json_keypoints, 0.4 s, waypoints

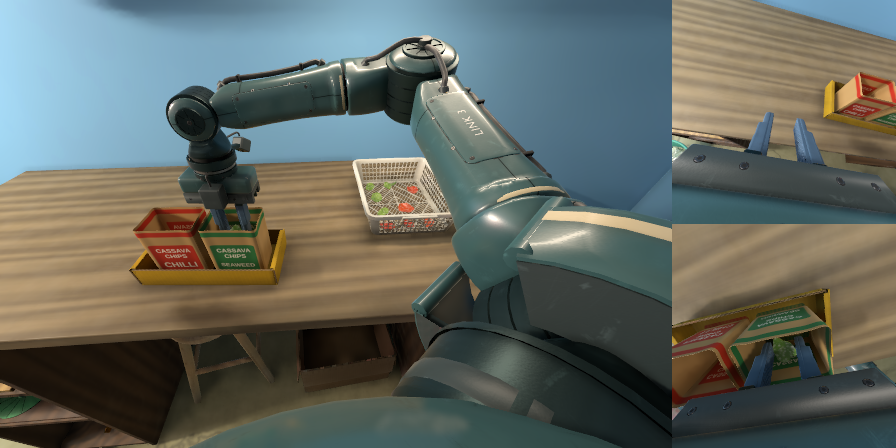R 491 -151 97, 0 1 -100, -66 -75 -1, 30. L 582 207 177, 56 -46 -69, -63 -77 0, 30. Base. Head -41 40. Camera 93 -57 411, 57 -51 -64, -66 -75 0
{"right": {"points": [490.0, -152.3, 216.5, 507.1, -132.5, 96.8, 474.1, -170.3, 96.3]}, "left": {"points": [515.5, 262.9, 259.5, 566.7, 188.3, 176.8, 598.2, 226.7, 176.7]}, "base": [0.0, 0.0, 0.000], "head": [-0.723, 0.699]}

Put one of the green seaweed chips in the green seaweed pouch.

{"right": {"points": [490.3, -152.9, 176.7, 507.4, -133.4, 56.9, 474.9, -170.6, 56.5]}, "left": {"points": [515.2, 263.0, 259.6, 566.5, 188.4, 177.0, 598.0, 226.8, 176.8]}, "base": [-0.2, -0.3, 0.000], "head": [-0.722, 0.699]}
